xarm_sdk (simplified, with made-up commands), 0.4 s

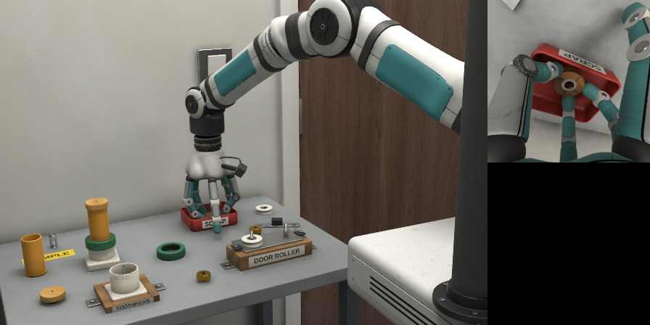R 701 242 26, 0 0 -100, 49 87 0, 35, tips 0 -25 146, 89 -29 145, 15 21 147, -15 21 146, -90 -30 145. Base. Camera -524 627 499, 90 -34 -27, -36 -93 -3
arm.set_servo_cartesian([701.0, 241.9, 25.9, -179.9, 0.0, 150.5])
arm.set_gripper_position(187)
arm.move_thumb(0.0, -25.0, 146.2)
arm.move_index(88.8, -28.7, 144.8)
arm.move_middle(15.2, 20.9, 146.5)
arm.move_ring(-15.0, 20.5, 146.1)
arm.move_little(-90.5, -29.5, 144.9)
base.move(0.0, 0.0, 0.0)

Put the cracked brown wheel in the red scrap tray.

arm.set_servo_cartesian([700.9, 241.4, 21.8, -180.0, 0.1, 150.5])
arm.set_gripper_position(107)
arm.move_thumb(0.0, -15.4, 141.2)
arm.move_index(89.0, -28.7, 144.7)
arm.move_middle(9.4, 12.4, 142.5)
arm.move_ring(-9.0, 14.6, 142.1)
arm.move_little(-90.2, -29.3, 145.0)
base.move(-0.2, 0.0, 0.0)
